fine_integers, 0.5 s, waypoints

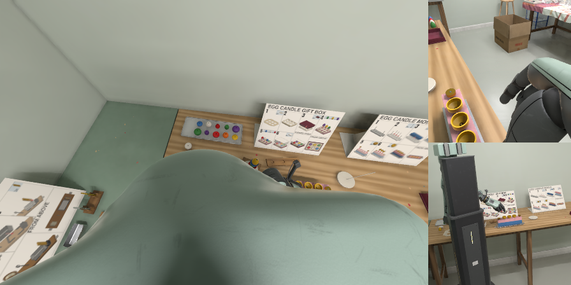R 86 -420 998, 23 -52 -82, -92 -40 0, 54, tips 20 7 149, 20 106 150, 8 52 89, -13 49 80. Base. Camera 90 -14 1684, 43 -10 -90, -23 -97 0
8576,-41980,99816,22786,-14947,7115,5357,1957,655,14875,1975,10600,14988,814,5244,8927,-1329,4862,7977,0,0,0

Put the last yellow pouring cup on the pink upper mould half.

7946,-40414,102563,22804,-14930,7001,5571,1952,490,14868,1980,10726,14982,816,5245,8938,-1338,4853,7918,-4,3,2
